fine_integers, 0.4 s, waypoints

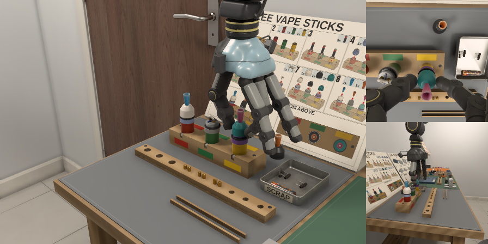R 677 131 102, 0 0 -100, 7 -100 0, 30, tips 0 -29 176, 30 108 170, 0 25 178, -30 95 176. Camera 145 -393 448, 54 73 -42, 79 -61 -3
67738,13120,10234,31360,1089,74,3015,0,-2872,17578,3035,10821,17015,0,2473,17788,-3034,9519,17630

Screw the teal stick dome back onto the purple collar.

67763,13179,10301,28255,13623,91,4223,0,-3335,17586,3034,11722,16414,0,3141,17791,-3034,11452,16534
